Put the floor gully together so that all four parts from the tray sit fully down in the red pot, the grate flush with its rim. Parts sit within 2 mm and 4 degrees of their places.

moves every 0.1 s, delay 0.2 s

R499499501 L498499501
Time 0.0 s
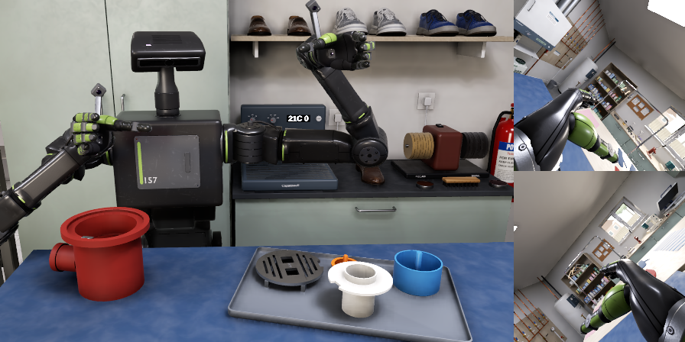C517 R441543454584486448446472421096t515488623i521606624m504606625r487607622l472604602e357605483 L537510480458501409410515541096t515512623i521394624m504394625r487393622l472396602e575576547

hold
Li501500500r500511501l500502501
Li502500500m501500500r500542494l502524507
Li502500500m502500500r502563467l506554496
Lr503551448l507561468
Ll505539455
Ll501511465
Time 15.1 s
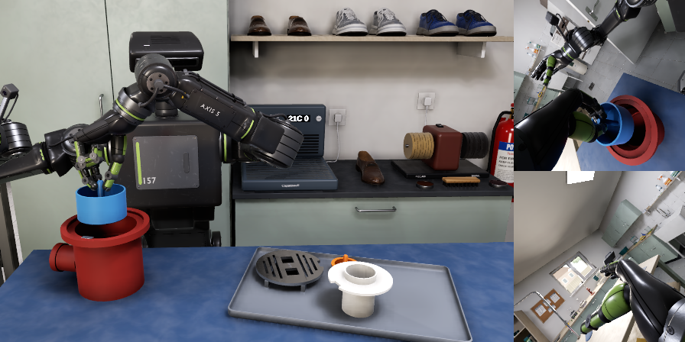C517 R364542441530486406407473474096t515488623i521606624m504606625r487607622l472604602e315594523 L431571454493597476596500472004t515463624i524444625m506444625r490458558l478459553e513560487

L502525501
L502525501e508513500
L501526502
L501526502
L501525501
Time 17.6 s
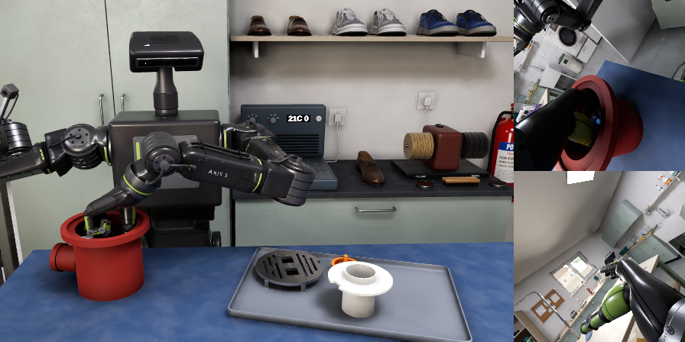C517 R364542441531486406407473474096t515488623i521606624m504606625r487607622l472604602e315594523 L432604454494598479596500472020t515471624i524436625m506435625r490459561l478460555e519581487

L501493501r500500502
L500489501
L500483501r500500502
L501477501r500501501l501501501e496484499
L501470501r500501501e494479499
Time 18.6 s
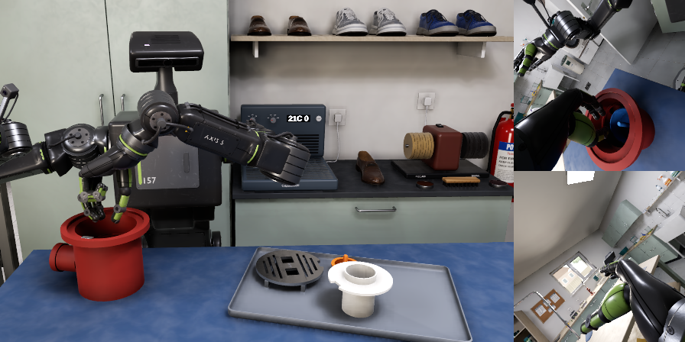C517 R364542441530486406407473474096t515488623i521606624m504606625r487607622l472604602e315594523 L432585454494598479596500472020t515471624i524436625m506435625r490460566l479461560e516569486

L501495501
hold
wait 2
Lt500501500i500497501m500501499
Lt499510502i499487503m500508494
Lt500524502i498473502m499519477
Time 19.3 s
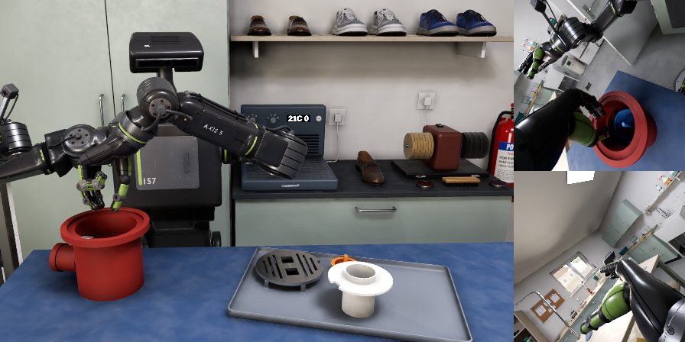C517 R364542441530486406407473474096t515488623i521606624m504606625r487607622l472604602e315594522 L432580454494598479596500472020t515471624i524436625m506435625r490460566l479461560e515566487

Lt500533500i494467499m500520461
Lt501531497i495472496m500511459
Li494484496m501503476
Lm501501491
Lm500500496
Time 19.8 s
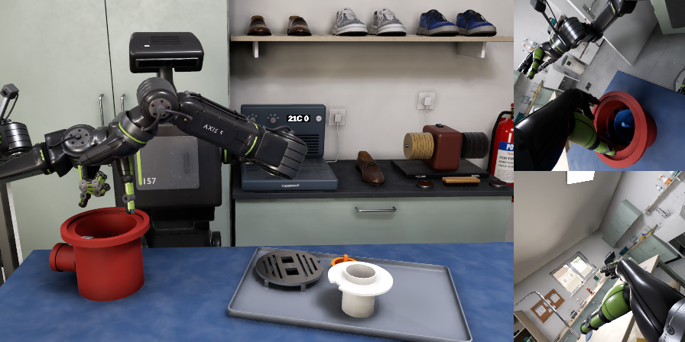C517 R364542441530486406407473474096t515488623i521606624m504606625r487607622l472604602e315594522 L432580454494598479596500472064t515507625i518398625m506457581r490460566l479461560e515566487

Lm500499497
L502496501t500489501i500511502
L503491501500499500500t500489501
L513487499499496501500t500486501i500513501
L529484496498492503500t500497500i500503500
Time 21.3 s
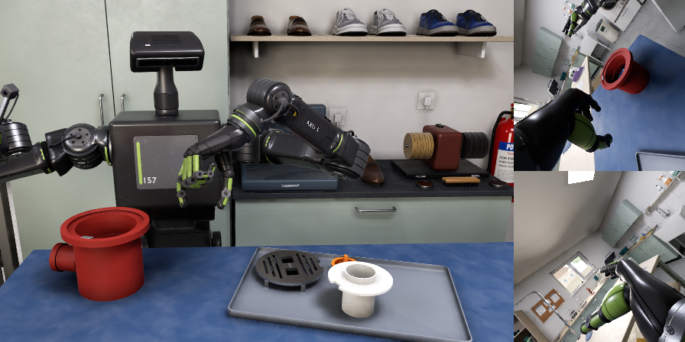C517 R364542441531486406407472474096t515488623i521606624m504606625r487607622l472604602e315593523 L481575444495591460597513518037t515489625i515416626m506457574r490460566l478461559e552573506

L552506490501484501500e516504521
L552504490503484501500e513500519
L551505490506484501500
L549505490509485502500
L546505490512486502500
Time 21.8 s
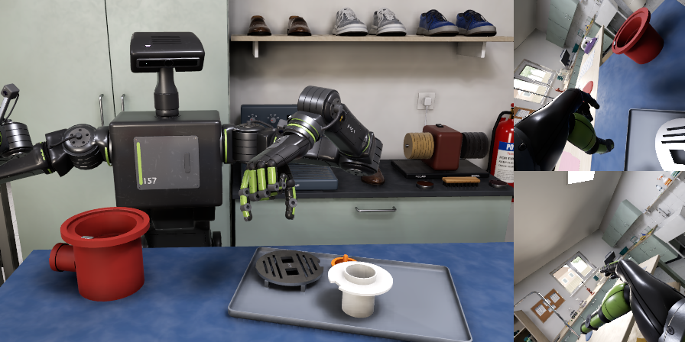C517 R364542441531486406407472474096t515488623i521606624m504606625r487607622l472604602e315594523 L510579439504593463587515547045t515494625i515412626m506456574r490460566l478461559e563575520

L543506490513488503500
L541506490514489503500
L541508490514489504500
L536510492512490504500
L529512494509492503500
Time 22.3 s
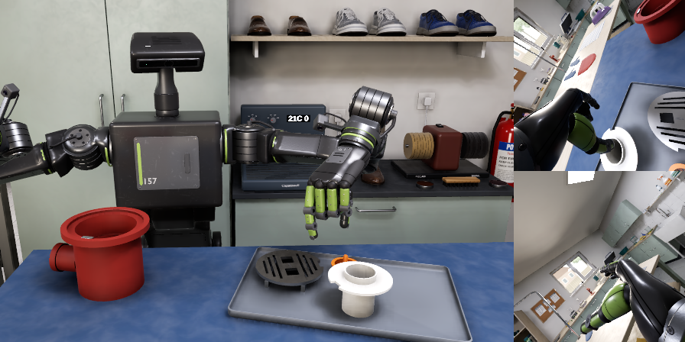C517 R364542441530486406407472474096t515488623i521606624m504606625r487607622l472604602e315594523 L535583434504599487572506569045t515494625i515412626m506456574r490460566l478461559e562573519

L520511497505495501500
L511510499502497500500
L505507500501498500500
hold
L499501501
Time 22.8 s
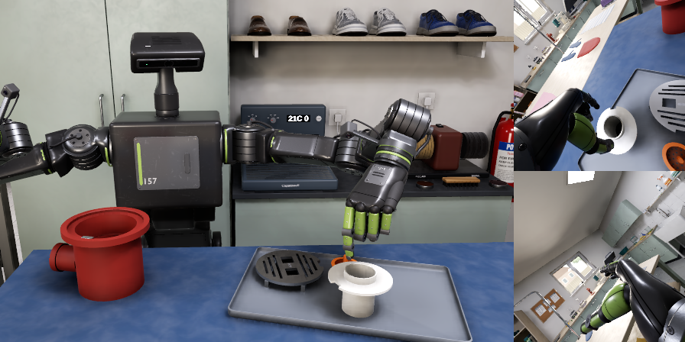C517 R364542441530486406407472474096t515488623i521606624m504606625r487607622l472604602e315594523 L547589431500600500563500577045t515494625i515412626m506456574r490460566l478461559e560573515

L499500501
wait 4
L499498501
hold
L499499501
hold
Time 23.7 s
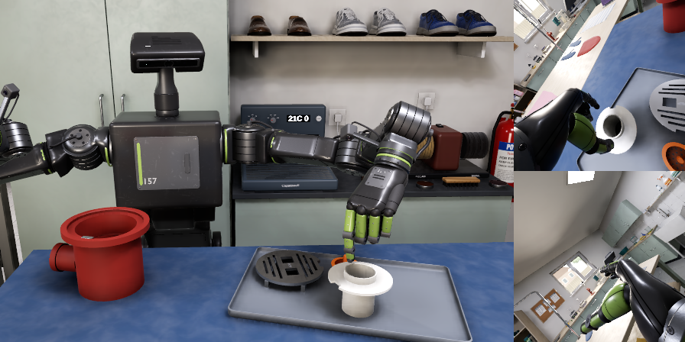C517 R364542441530486406407472474096t515488623i521606624m504606625r487607622l472604602e315594523 L547590431500600500563500578045t515494625i515412626m506456574r490460566l478461559e560573515

hold
L500502501
L500506501e502501502
L499512500e503505505
L499517500499500500500e504509504
L500518501e504509504
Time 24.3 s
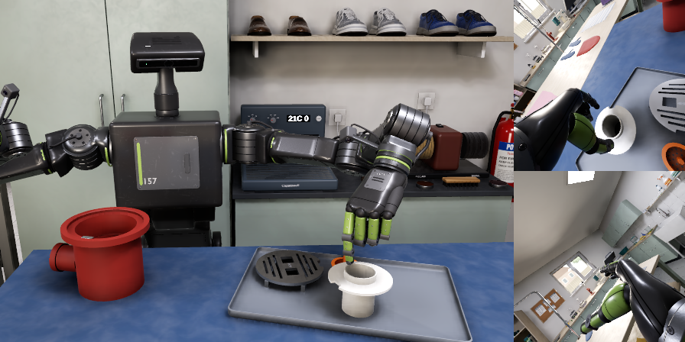C517 R364542441530486406407472474096t515488623i521606624m504606625r487607622l472604602e315594523 L547592431500600500563499578045t515494625i515412626m506456574r490460566l478461559e560574515

L501515501e503507504
L500511501
L499506501
L499503501
L500501501
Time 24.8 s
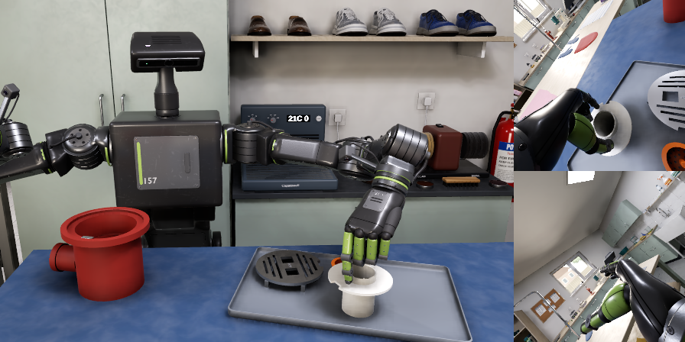C517 R365542441531486406407472474096t515488623i521606624m504606625r487607622l472604602e315594523 L547600431500600500563500578045t515494625i515412626m506456574r490460566l478461559e562578518

hold
L500499501
hold
hold
Lt500496500i500504500
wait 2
Lt500497500i500504500
Lt500497500i500504500
Li500504500
Lt500502500i500505500
Li500505500
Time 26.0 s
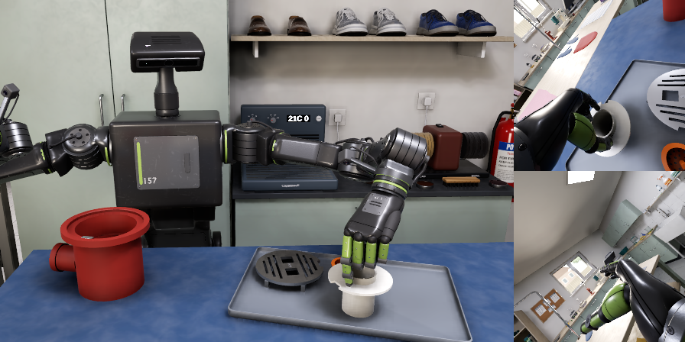C517 R364542441531486406407472474096t515488623i521606624m504606625r487607622l472604602e315594523 L547602431500600500563500578037t515490625i515418626m506456574r490460566l478461559e562578518

Li500505500
Li500505500
Li500506500
Li500506500
Lt500495500i501505499m500500499r500500499l501500500
Lt501488499i502509498m500500497r500500497l501500498
Lt501483498i502513497
Lt501484499m500500497r500500497l501500497
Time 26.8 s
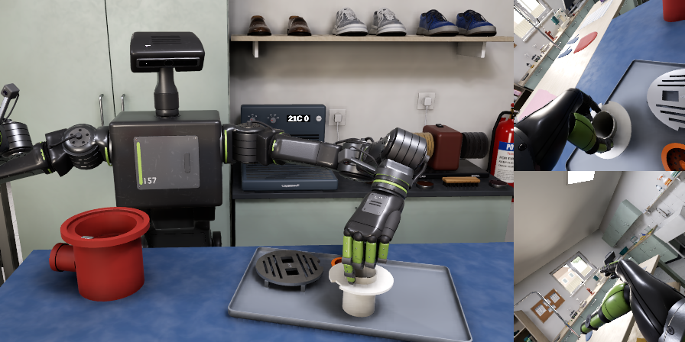C517 R364542441530486406407472474096t515488623i521606624m504606625r487607622l472604602e315594523 L547602431500600500563500578036t515492625i515425625m506457574r490460566l479461559e562578518

Lt501484499i501515498m500500497r500500497
Li501515497m500500497l501500498
Lm500500497r500500497l500500498
hold
Lm500500497r500499497l500500498
L500498501
L500497501m500500497r500499498l500499498
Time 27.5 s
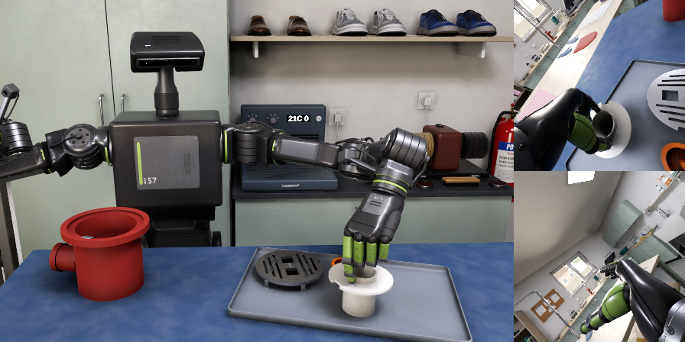C517 R364542441530486406407472474096t515488623i521606624m504606625r487607622l472604602e315594523 L547602431500600500563500578034t515490624i515426625m506456568r490460560l479460554e562578518

L500492501
L499484501500499500500m500499498r500499498
L494477502500497500500
L485472504500495500500r500499499l500499499
L474471506500493500500
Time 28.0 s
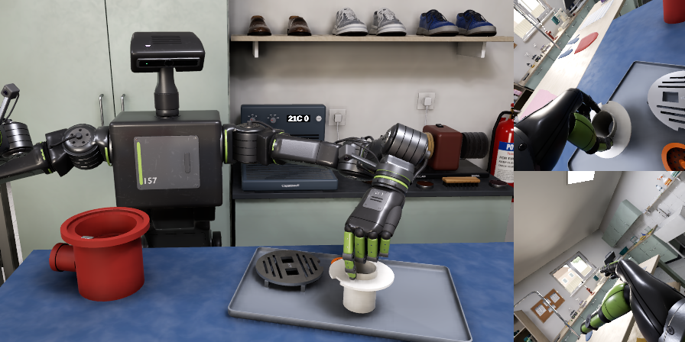C517 R365542441531486406407472474096t515488623i521606624m504606625r487607622l472604602e315594523 L547599431500600500563500578034t515490624i515426625m506456564r490459557l478459552e562577517

L464472508500492500500r499499499
L457475509500491500500
L454477509500490500500e496488496
L453480510500490500500e494486494
L452481510500490500500e491486491
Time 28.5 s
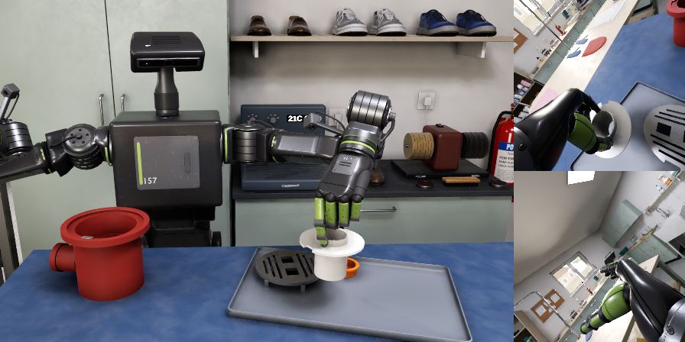C517 R364542441530486406407472474096t515488623i521606624m504606625r487607622l472604602e315594523 L531584434500600500551500586034t515490624i515426625m506455563r490458556l478458551e561572517

L452483510500489500500e487486487
L452483510500488500500e484484485
L452484510500489501500
L452484510500489501500
L452486510501488500500
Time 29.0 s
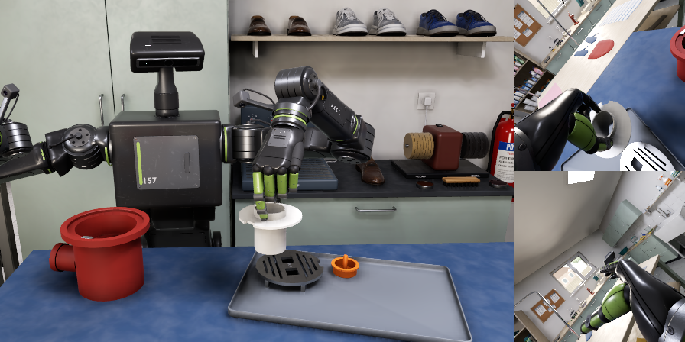C517 R364542441530486406407472474096t515488623i521606624m504606625r487607622l472604602e315594523 L505575439501600500533500594034t515490624i515426625m506455563r490458556l478458551e555564511

L451487510500488500500
L451488511500489500500
L451488511500489500500e463477484
L451489510500489500500e460476486
L451490510500490500500e457479488
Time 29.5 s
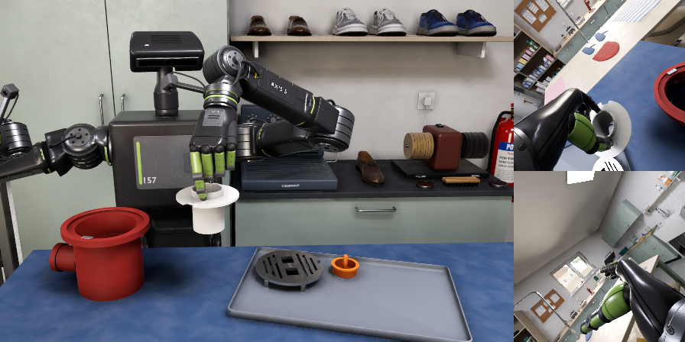C517 R364542441530486406407473474096t515488623i521606624m504606625r487607622l472604602e315594523 L477568444500600500512500599034t515490624i515426625m506455563r490458556l478458551e540554501

L451491511500490500500
L451492511500490500500e453478495
L454495510499491500500e456472503
L458498510499492500500e459473507
L465501509500494501500e464484505
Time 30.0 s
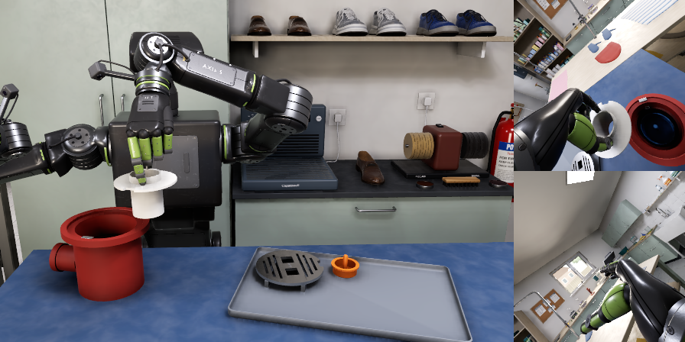C517 R364542441530486406407473474096t515488623i521606624m504606625r487607622l472604602e315594523 L449563448500600500492500600034t515490624i515426625m506455563r490458556l478458551e516542495

L474503506500495501500
L484505503
L492504503500499500500
L498503502
L500501502
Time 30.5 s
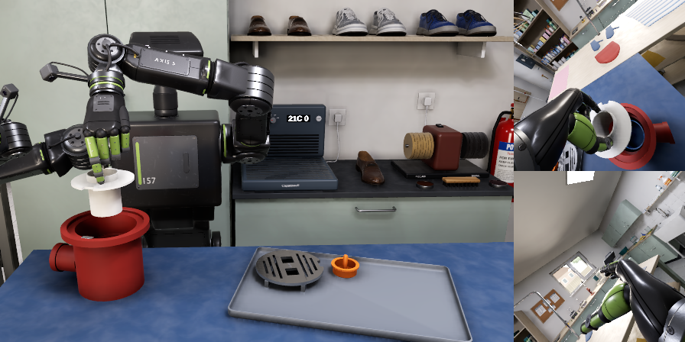C517 R364542441530486406407473474096t515488623i521606624m504606625r487607622l472604602e315594522 L431564452500600500481500598034t515490625i515426625m506455563r490458556l478458551e499535497

L501500502
hold
L501499501
hold
hold
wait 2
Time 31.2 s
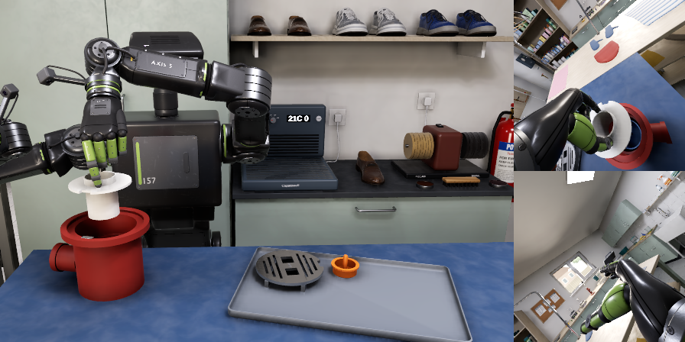C517 R364542441530486406407473474096t515488623i521606624m504606625r487607622l472604602e315594522 L430566452500600500481500598034t515490625i515426625m506455563r490458556l478458551e498535497

L502499501
hold
L502499502
L502499502
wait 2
L501502501
L501506501
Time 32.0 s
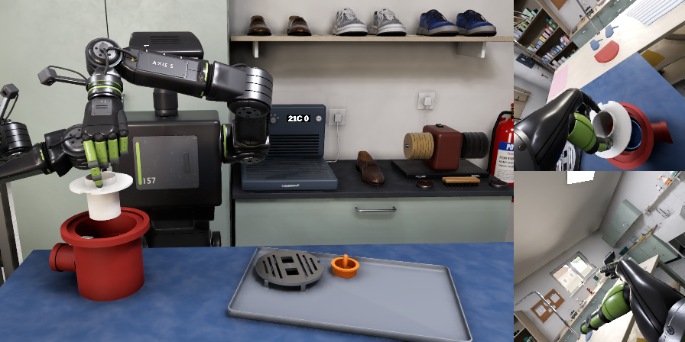C517 R364542441530486406407473474096t515488623i521606624m504606625r487607622l472604602e315594522 L431566452500600500481500598034t515490625i515426625m506455563r490458556l478458551e498535497

L502513502499500501500
L502519502499501502500
L502521502499501502500t500484498r500499500
L502522501
L501520501
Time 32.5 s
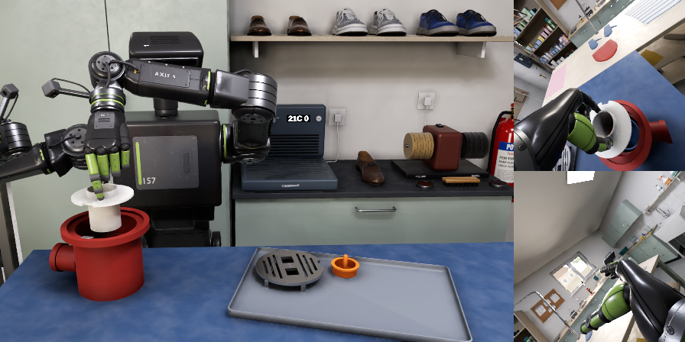C517 R364542441530486406407473474096t515488623i521606624m504606625r487607622l472604602e315594522 L431573452499600499481500598034t515490624i515426625m506455563r490458556l478458551e501538495

L501516502
L501509501
L501504501
hold
hold
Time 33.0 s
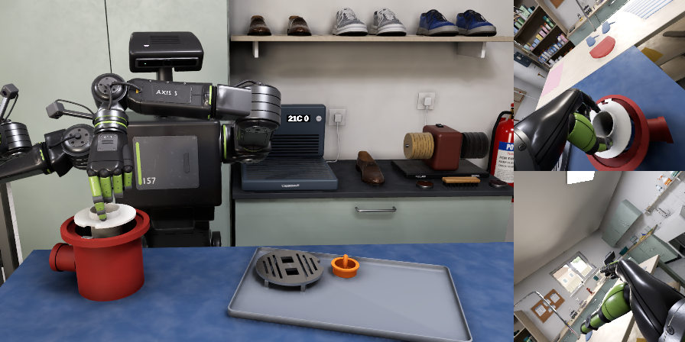C517 R364542441530486406407473474096t515488623i521606624m504606625r487607622l472604602e315594522 L431582452498600499481501598034t515490624i515426625m506455563r490457556l478458551e503543492

hold
L501500501
L501502502
L501506502499500501500e501500500
L501508502
L501509501
L501509501
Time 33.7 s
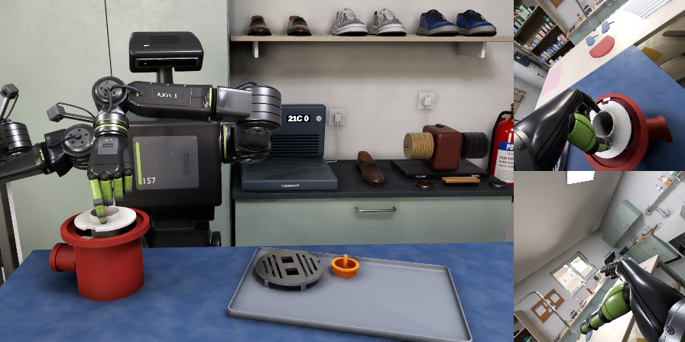C517 R364542441530486406407473474096t515488623i521606624m504606625r487607622l472604602e315594522 L431584452498600498482501598034t515490624i515426625m506455563r490457556l478458551e503543492

L501510501
L501510501
L501510502
L501509502
L501509501
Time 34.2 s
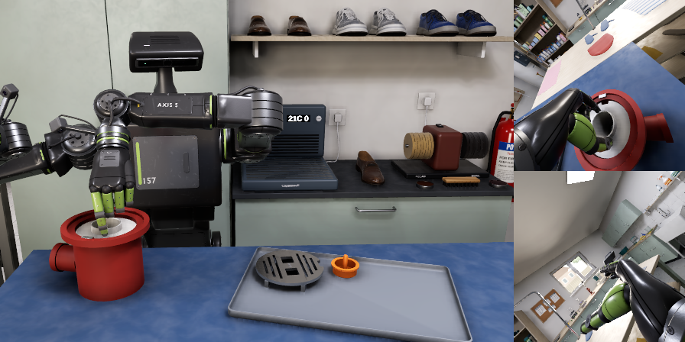C517 R364542441531486406407473474096t515488623i521606624m504606625r487607622l472604602e315594522 L431590452497600498481501598034t515490624i515426625m506455563r490457556l478458551e504546491

L501510501
L501509501
L501507501
L501504501
L501502501
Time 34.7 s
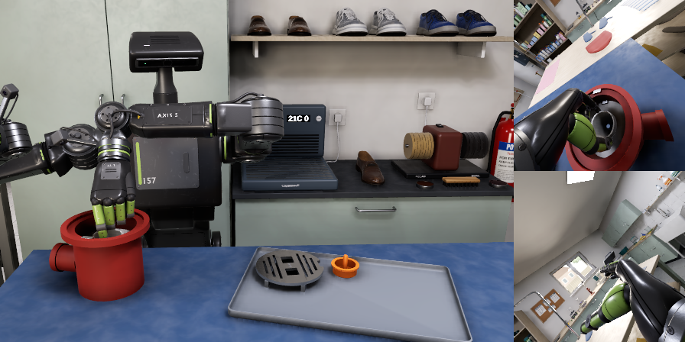C517 R364542441530486406407473474096t515488623i521606624m504606625r487607622l472604602e315594522 L431596452498600498481501598034t515490624i515426625m506455563r490457556l478458551e504549490

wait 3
Lt500492500i501507499
Lt500499500i500500501
Lt500502500i500498500
Lt500504500i500496500
Lt500504500i500496500
hold
Lt500503500i500497500
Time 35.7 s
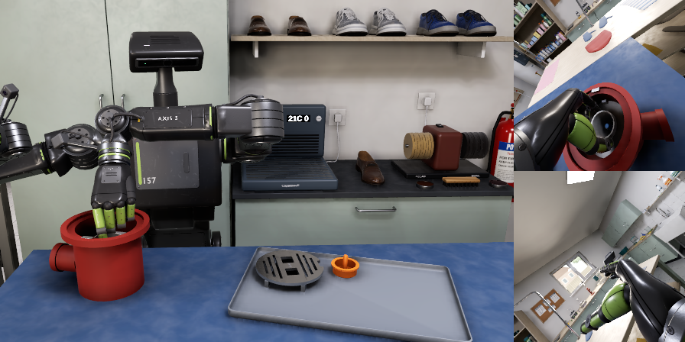C517 R364542441530486406407473474096t515488623i521606624m504606625r487607622l472604602e315594522 L431597452497600498481502598038t515492624i515423625m506455563r490457556l478458551e504549489

Lt500500499i500497500
Lt500497500i500497500
L501498501
L501493501
L500487501i500497500m500500501r500501501l500500501
L501481502t500499500i500497500m500501505r500502503
L501474502t500498500m500501507r500503504l501502505e498486506
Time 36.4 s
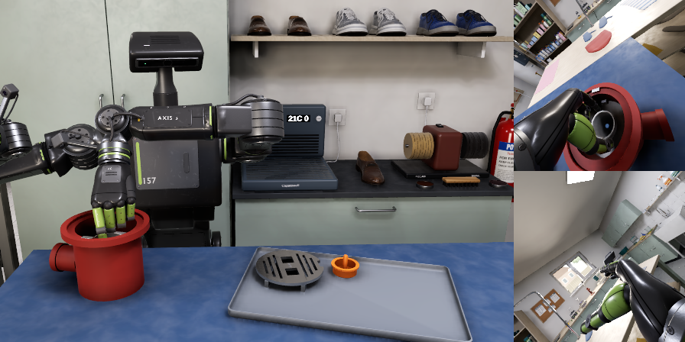C517 R364542441530486406407473474096t515488623i521606624m504606625r487607622l472604602e315594522 L431596452498600498482501598040t515493624i515419625m506455563r490457556l478458551e504549490

L501470501m500501507r500501506l501501504e497484507
L501472501m500500506r500501505l500501502e497487506
L501479501r500500504l501502503
L501487501l501502503
L501494501m500500501r500500502
